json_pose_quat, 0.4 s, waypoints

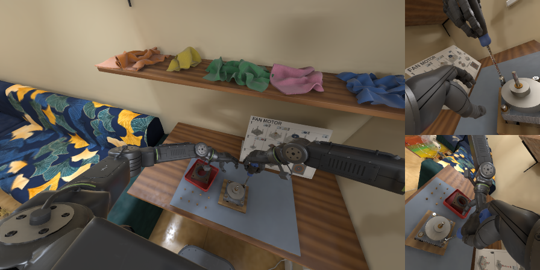R 479 -71 244, -2 -2 -100, 23 97 -2, 21, tips 12 21 104, 20 55 105, 6 54 105, -9 37 47, -18 36 43. L 518 13 141, -4 -43 -90, -51 79 -35, 49, tips 13 -8 104, 20 -70 106, 5 -70 105, -8 -34 55, -18 -33 50. Base. Camera 131 27 754, 66 23 -71, 33 -94 0
{"right": {"position": [0.479, -0.071, 0.244], "rotation": [0.009, -0.114, -0.993, 0.011], "gripper": 0.021, "thumb": [0.012, 0.021, 0.104], "index": [0.020, 0.055, 0.105], "middle": [0.006, 0.054, 0.105], "ring": [-0.009, 0.037, 0.047], "little": [-0.018, 0.036, 0.043]}, "left": {"position": [0.518, 0.013, 0.141], "rotation": [0.078, 0.254, -0.942, 0.205], "gripper": 0.049, "thumb": [0.013, -0.008, 0.104], "index": [0.020, -0.070, 0.106], "middle": [0.005, -0.070, 0.105], "ring": [-0.008, -0.034, 0.055], "little": [-0.018, -0.033, 0.050]}, "base": [0.000, 0.000, 0.000]}

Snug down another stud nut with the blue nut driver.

{"right": {"position": [0.480, -0.072, 0.244], "rotation": [0.011, -0.229, -0.973, 0.012], "gripper": 0.006, "thumb": [0.014, 0.044, 0.096], "index": [0.018, 0.042, 0.101], "middle": [0.005, 0.045, 0.102], "ring": [-0.009, 0.036, 0.048]}, "left": {"position": [0.519, 0.013, 0.141], "gripper": 0.050, "thumb": [0.013, -0.009, 0.105]}}
